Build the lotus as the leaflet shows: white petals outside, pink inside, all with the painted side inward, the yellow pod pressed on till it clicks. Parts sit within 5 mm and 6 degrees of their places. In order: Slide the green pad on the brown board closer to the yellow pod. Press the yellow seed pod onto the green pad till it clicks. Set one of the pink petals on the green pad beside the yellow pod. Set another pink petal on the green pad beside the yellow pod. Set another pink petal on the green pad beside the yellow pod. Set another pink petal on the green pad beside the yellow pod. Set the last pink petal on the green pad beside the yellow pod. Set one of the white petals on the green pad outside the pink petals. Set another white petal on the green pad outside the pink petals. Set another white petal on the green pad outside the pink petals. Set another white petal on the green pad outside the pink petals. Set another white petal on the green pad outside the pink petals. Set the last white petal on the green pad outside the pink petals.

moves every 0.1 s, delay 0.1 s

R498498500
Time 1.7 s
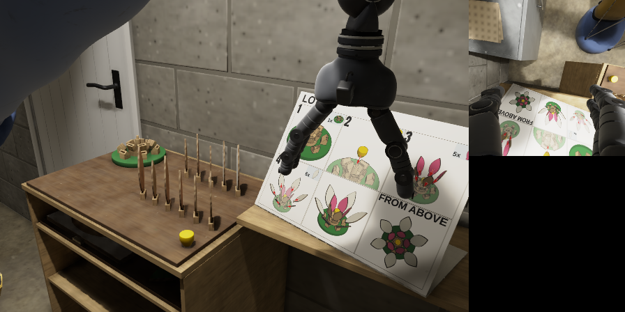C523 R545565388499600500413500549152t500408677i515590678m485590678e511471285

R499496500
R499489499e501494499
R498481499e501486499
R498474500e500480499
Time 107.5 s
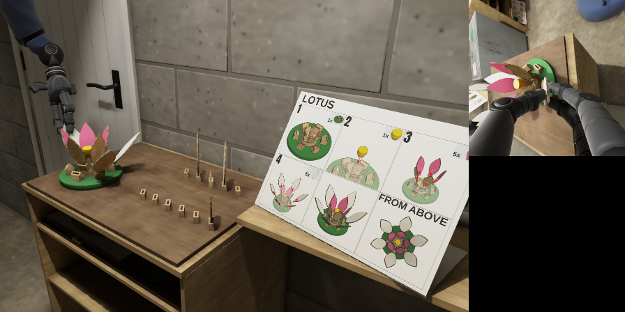C523 R373598537530579446446561559000t500488676i515510678m485510678e350448507

R499499499t500497500i500503500m500503500
Rt500497500i500503500m500503500
Rt500495500i500505500m500505500
Rt500497500
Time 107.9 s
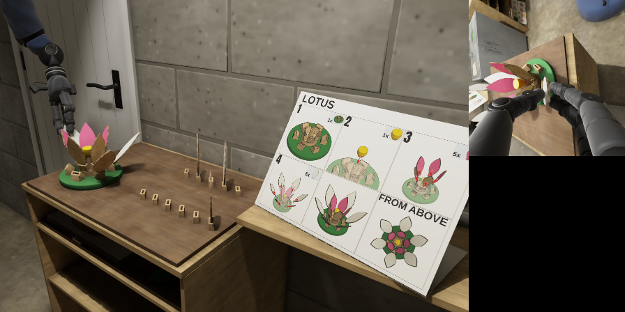C523 R373598537530579446447561559006t500485676i515513678m485513678e350448507

Rt500498500i500503500m500504500
R497493502
R493487506499499500500i500501500
R489481510t500499500
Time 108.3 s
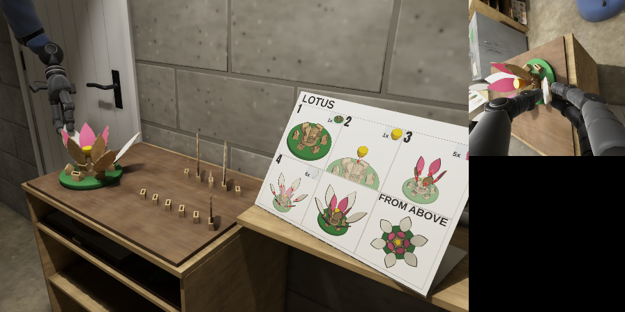C523 R373597538530579446446561559013t500482676i515517678m485517678e349448507

R487478512500500500500
R495476507501504498500
R506476499501508497500
R522477487501513495500e492489498
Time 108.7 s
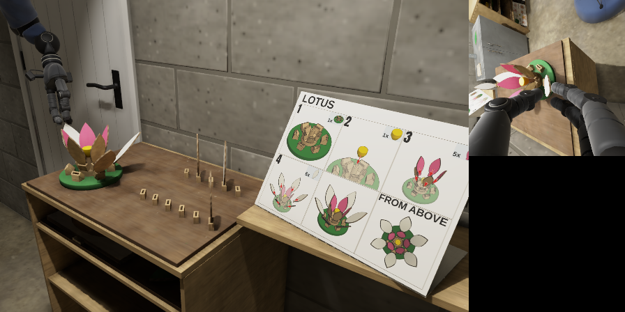C523 R370588542530578445449562560014t500481676i515517678m485518678e345444508

R538476477502518492500e496487493
R547477470503521490500e508493486
R551481465503522489500e509495486
R554484463503523487500e510498488
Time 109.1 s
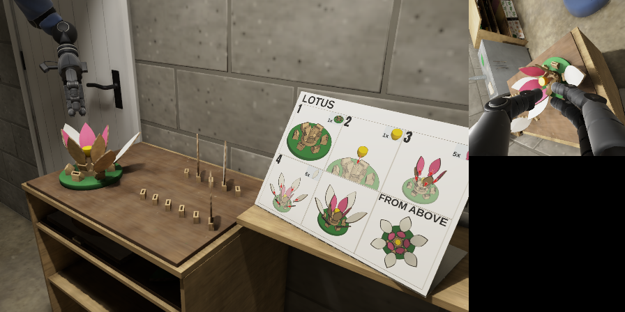C523 R386579532523577441474563573014t500481676i515517678m485518678e346438502

R554484463503522486500e516503486
R554488462503522486500e512503490
R554490460503522486500e511504492
R554491461504522485500e518508488
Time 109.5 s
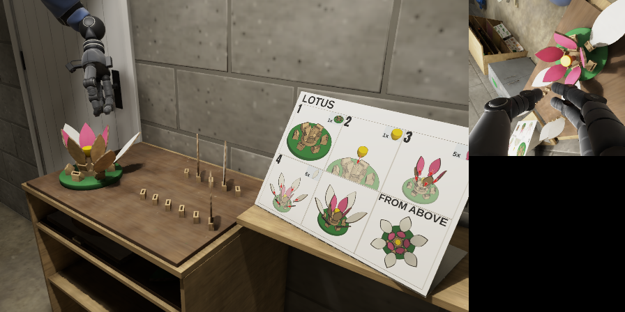C523 R409574517517576438512561578014t500481676i515517678m485518678e351436494

R554493460504521485500e522512486
R555495459504522484500e516512492
R554496459504522484500e518514492
R553497460504521484500e525518485
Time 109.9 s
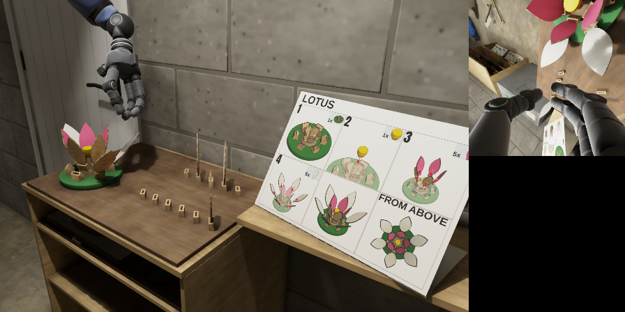C523 R432572500513577437549550571014t500481676i515517678m485518678e358437487

R553500459505521484500e530521480
R553502458505521484500
R553503458505521483500
R551506459506521483500
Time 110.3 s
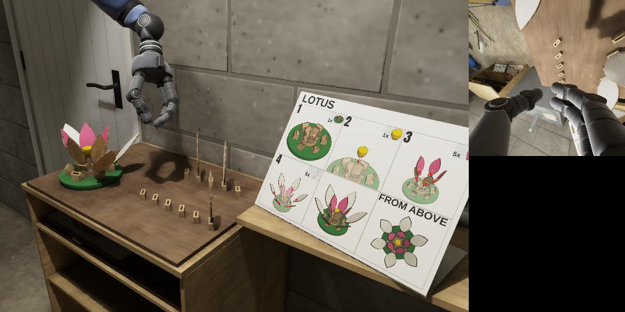C523 R458573481510579439581529550014t500481676i515517678m485518678e372445474

R550508458506521483500
R550512456507521484500
R548515457507520485500e527531474
R540518462506516486500
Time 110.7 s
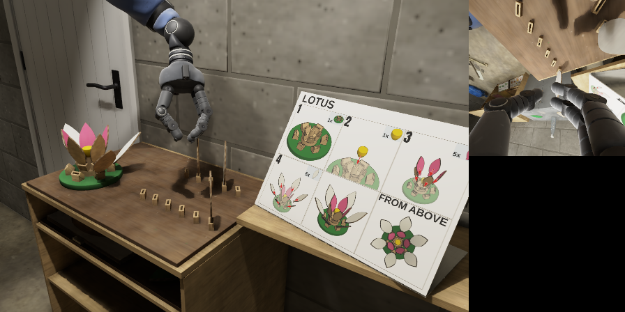C523 R476578466509582443596508527014t500481676i515517678m485518678e381452464

R531519466505513488500
R519519475504508493500
R510516483502503496500e513522487
R503510492
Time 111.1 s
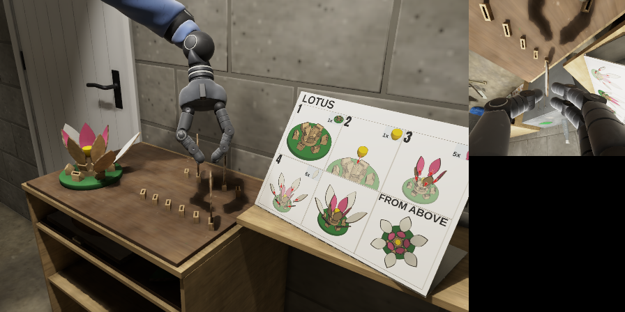C523 R488586453510584447599495510014t500481676i515517678m485518678e389460454

R499503497
hold
hold
hold
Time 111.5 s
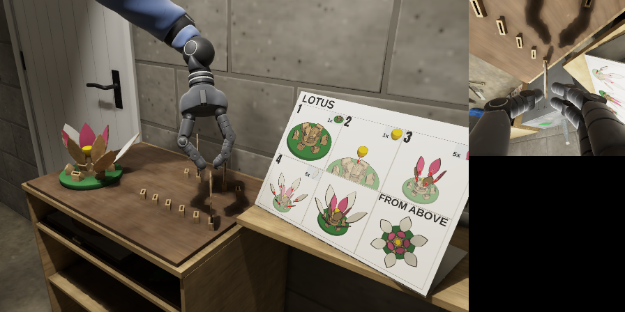C523 R489588452511584447599493511014t500481676i515517678m485518678e390462451

hold
R499499499
R499499499
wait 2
R500504496
R500510493501501501500
R500514490
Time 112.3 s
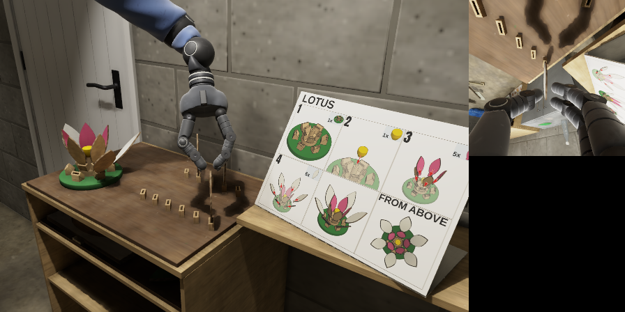C523 R489590452511584447599494511014t500481676i515517678m485518678e391464451

R501514489t500503500i500497500m500496500
R500512490t500504500i500496500
R500509492i500496500m500496500
R499504495t500504500i500496500m500495500
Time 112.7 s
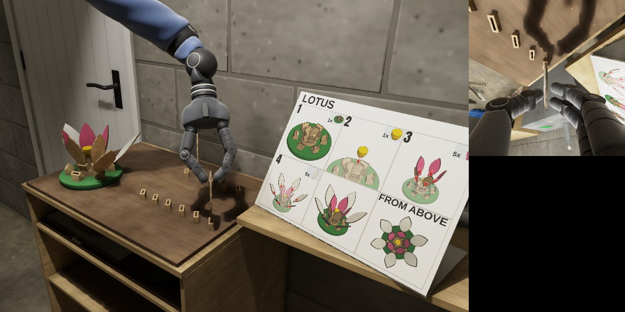C523 R490596448510584447599495510009t500483676i515515678m485515678e392466449

Rt500504500i500496500
Ri500496500m500495500
Rt500499500i500495500m500495500
Rt500504498i500497498m500497498
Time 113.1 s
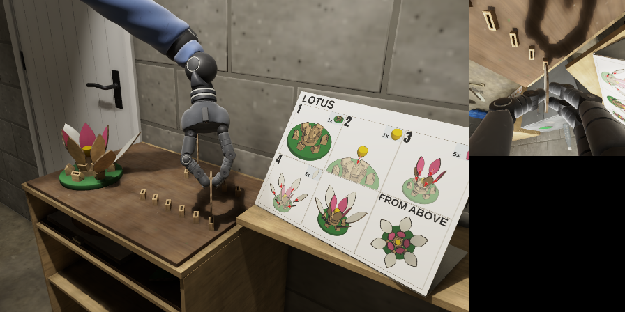C523 R490597447510584447599494510002t500487676i515511678m485511678e393467449

Rt500514493i500491495m500491495
R499497499t500524488i500485492m500485492
R499490499t500524488i500483492m500483492
R499481499
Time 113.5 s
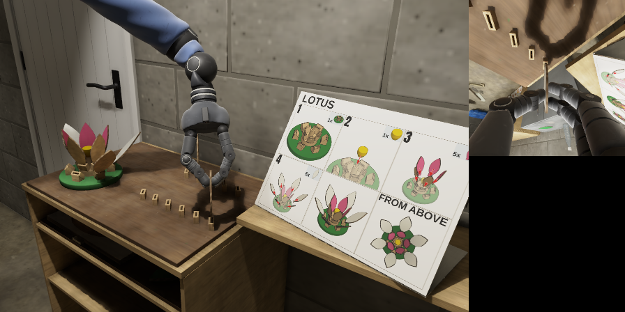C523 R490597447510584447599494510000t500489675i515510677m485509677e392466448

R497470501500499500500
R494463505500498501500
R485458516501493504500
R476457527502489506500e483471508
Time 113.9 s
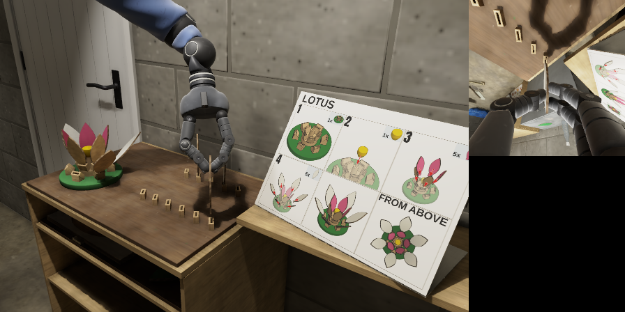C523 R489586448511584448599495511000t500489675i515510677m485509677e390460448

R468459536502485506500e480468511
R463465542501483507500
R461473546500482508500
R460479549499481508500
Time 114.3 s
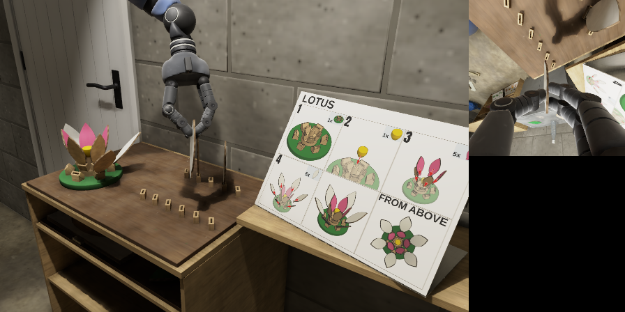C523 R477570463514587452595502531000t500489675i515510677m485509677e380443449

R459486550498481507500e483487527
R458490551497481507500e482490532
R458494551496482507500e483495536
R458497550495482506500e483499538
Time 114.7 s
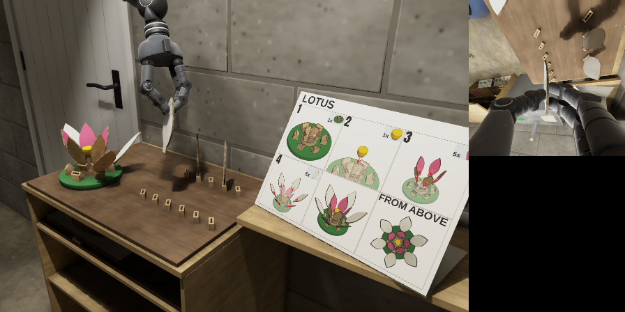C523 R461564484518587454582513556000t500489675i515510677m485509677e371433457

R458502550494482506500e483503543
R459505551493483506500e482507547
R459509551493483506500e481512553
R460512551492484506500e480516553
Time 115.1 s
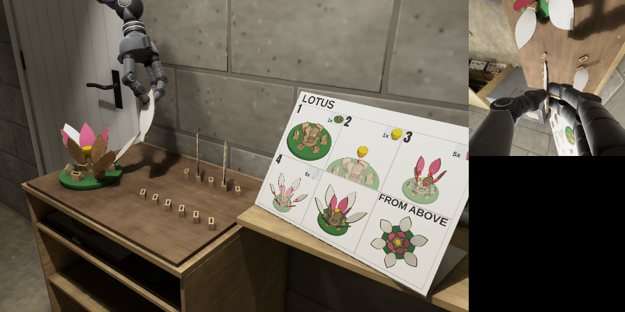C523 R444565506524584451563525573000t500489675i515510677m485509677e361431474

R461515548492485506500e483522552
R464517544491486505500
R467518540491488504500
R467519538491489504500
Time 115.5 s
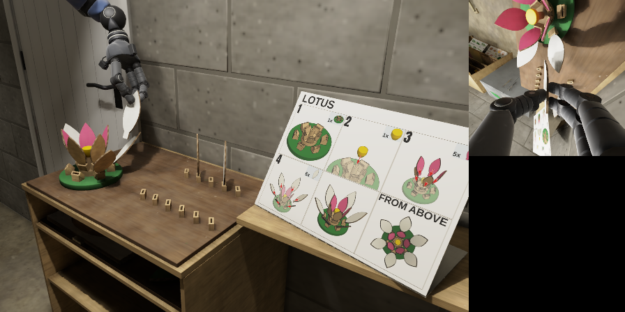C523 R426572529530578446541541582000t500489675i515510677m485509677e349439500

R468521535491490504500
R471523533491491504500e480539547
R472526531491491504500e482543544
R476527524492493503500
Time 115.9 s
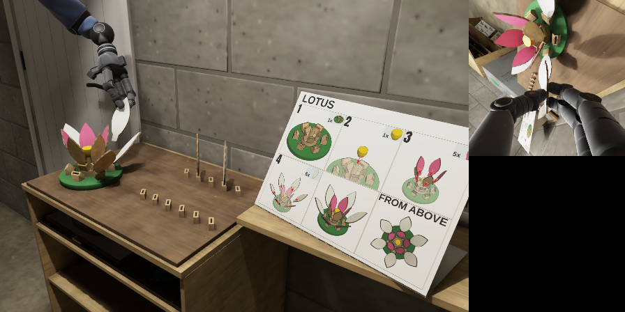C523 R415580543533573440528553580000t500489675i515510677m485509677e341448515

R478525517493495503500
R484520505496497502500
R491514496499498501500
R496507493
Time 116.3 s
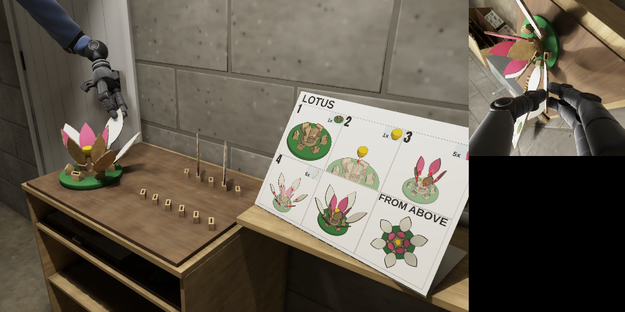C523 R407591551536567435520562576000t500489675i515510677m485509677e333461528

hold
hold
hold
R499499498
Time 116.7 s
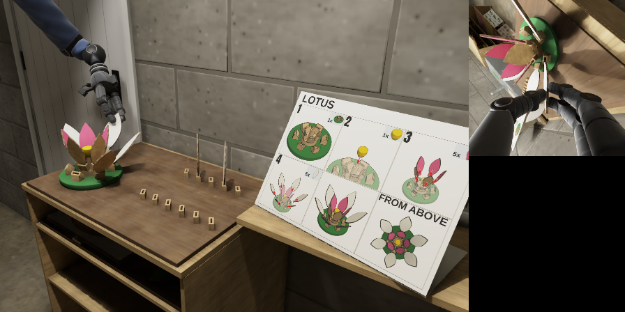C523 R406594549536568436519562576000t500489675i515510677m485509677e334461528

R498499497
R497499496501500501500
R497500496
R498501495
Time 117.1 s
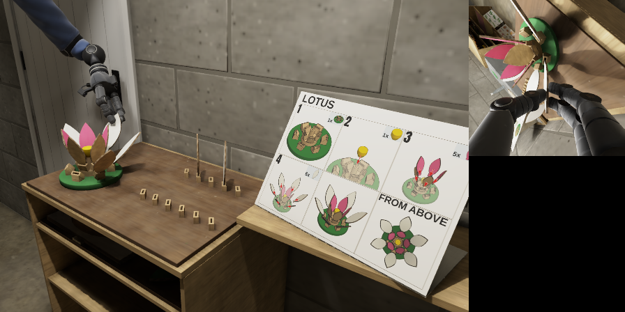C523 R405594549536568436518562576000t500489675i515510677m485509677e335460527

R498502495
R498502496
R499501496
R499501496
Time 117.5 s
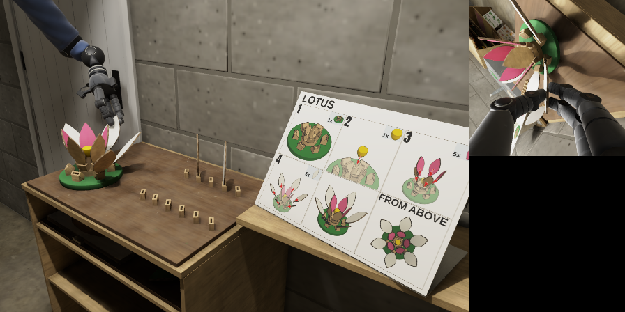C523 R405596547535569436518562577000t500489675i515510677m485509677e337460526

R498501496
R498502496
R498502496
R498502495
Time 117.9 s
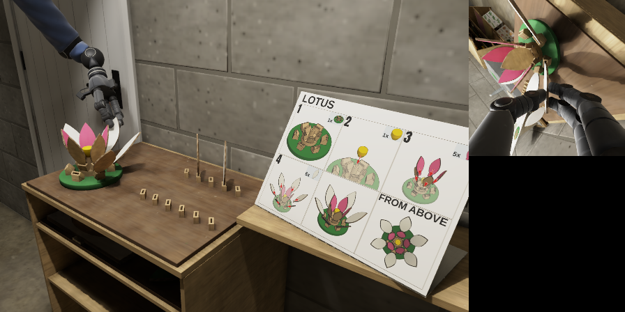C523 R404597546535569436518562577000t500489675i515510677m485509677e337460525

R498502495
R498501496
hold
hold
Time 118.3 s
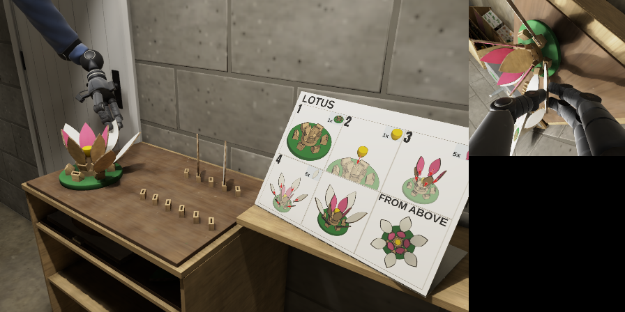C523 R404598545535569436518562577000t500489675i515510677m485509677e338461525

hold
hold
R499498498
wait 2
R499498499t500519491i500485494m500485493
R499498500t500508497i500494498m500493498
Rt500499500i500501500m500501500
Rt500498500i500502500m500502500
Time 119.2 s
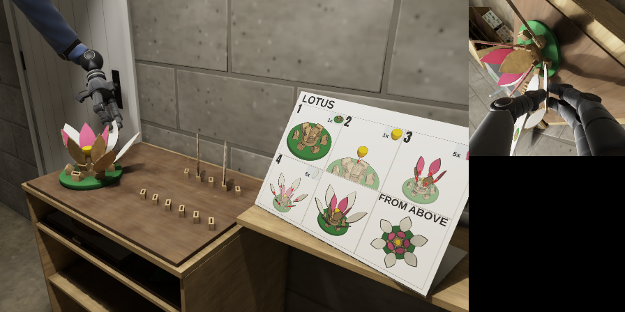C523 R404598545535569436518562577000t500489676i515510677m485509677e338461525

Rt500497499i500503499m500503499
Rt500497499i500503499m500504499
Ri500503500m500503500
R500496501t500498501i500503501m500504501
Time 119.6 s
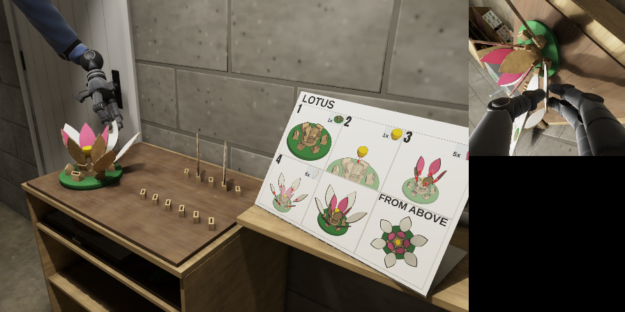C523 R404598545535569436518562577005t500485675i515513677m485513677e338461525

R501491506t500498501i500503501
R503484512t500498502
R504478517t500498501
R507476516500498500500i500501500m500501500
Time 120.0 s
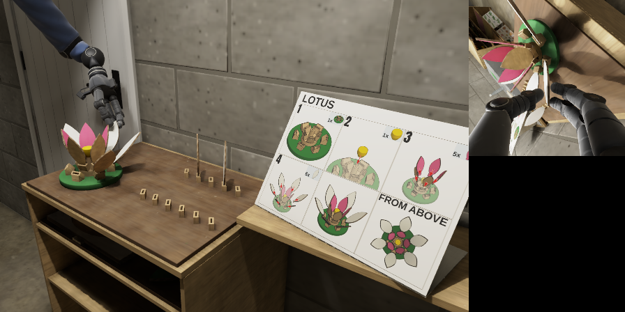C523 R405595548535569436518562577011t500483676i515516678m485516678e336460526

R514476507500495503500
R523476496500491507500e503491493
R534476483500485513500e515481479
R541477474500480517500e523475468
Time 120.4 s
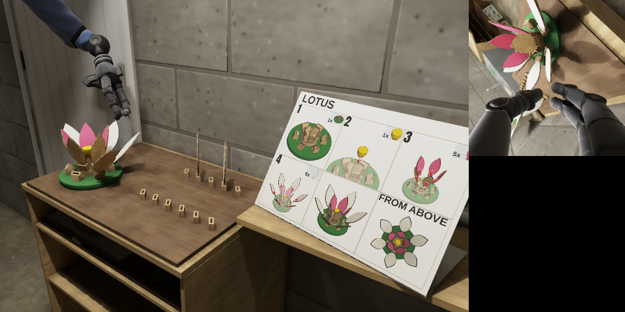C523 R411586552536571439510562578013t500481677i515517678m485517678e335456525

R546481467501477520500e527474461
R547485464501475521500e528478459
R549489463501472522500e532483456
R551491462502470523500e535489455
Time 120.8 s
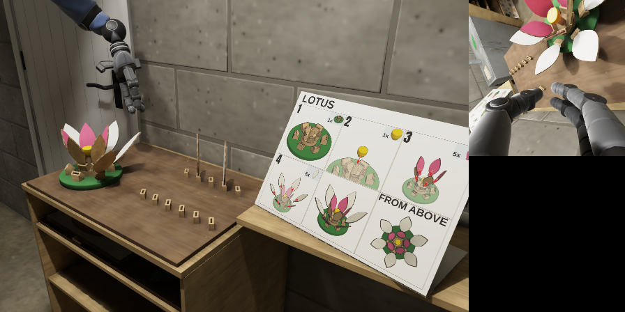C523 R430579540532581450467559574013t500481677i515517678m485517678e345443508

R553495462503469523500e535495456
R552498463504469523500e534503461
R550500465505469522500
R549503466506468522500
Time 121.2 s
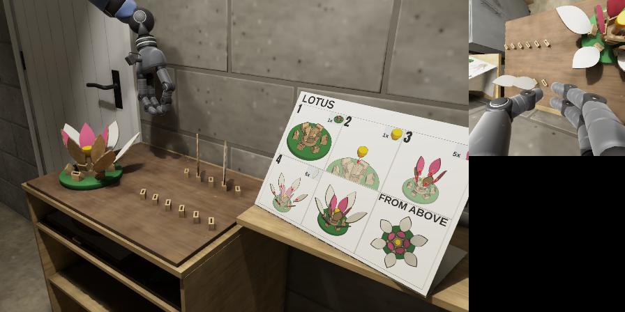C523 R451578526520591465422537551013t500481677i515517678m485517678e358438488

R545505471507470520500
R541507474508472519500
R533508480507477515500
R524508484506483511500
